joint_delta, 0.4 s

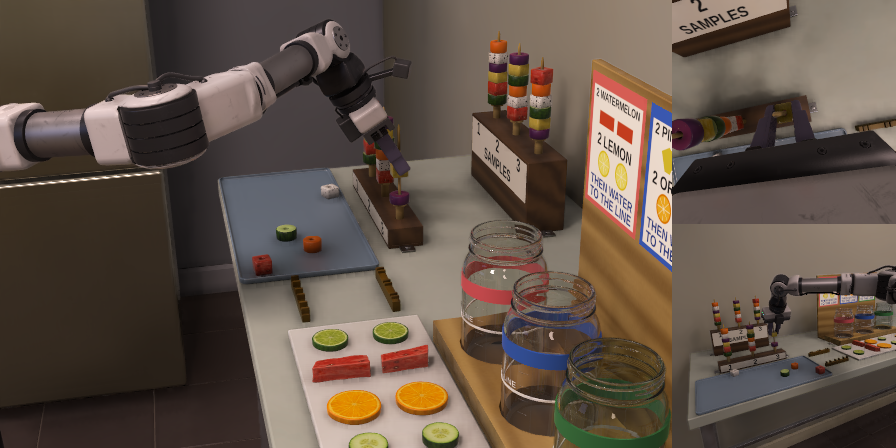R joints 29 98 -87 96 -107 75 57, 847 200 127, 50 11 -86, 22 -97 0, 22. Torso joints 625. Base. Camera 839 -1265 643, -6 92 -39, 100 5 -4

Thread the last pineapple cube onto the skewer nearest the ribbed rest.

R500475471505472480512496 B500500500
